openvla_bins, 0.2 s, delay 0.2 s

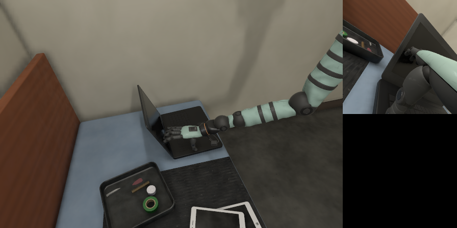R 41 160 1002, -43 69 58, -90 -32 -29, 96, tips 15 -38 106, 29 135 102, 5 134 105, -19 133 102, -45 125 82. Base. Camera 828, -9 -76 -65

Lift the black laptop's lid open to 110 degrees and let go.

132 123 125 128 122 134 255 128 128 128 128 127 128 128 128 128 128 128 128 128 128 128 128 128 128
